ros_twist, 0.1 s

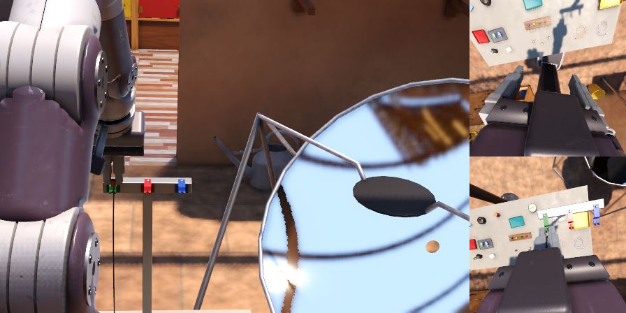R 549 -37 1214, 40 17 -90, 37 -93 -1, 7. L 337 97 1307, 0 0 -100, 0 -100 0, 94. Camera -380 -477 1739, 87 23 -43, 28 -96 6

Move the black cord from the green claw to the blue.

right_twist: {linear: {x: 0.015, y: -0.111, z: 0.010}, angular: {x: 0.00, y: 0.00, z: 0.00}}
right_gripper: {position: 0.000}
left_twist: {linear: {x: 0.000, y: 0.000, z: 0.000}, angular: {x: 0.00, y: 0.00, z: 0.00}}
left_gripper: {position: 0.094}
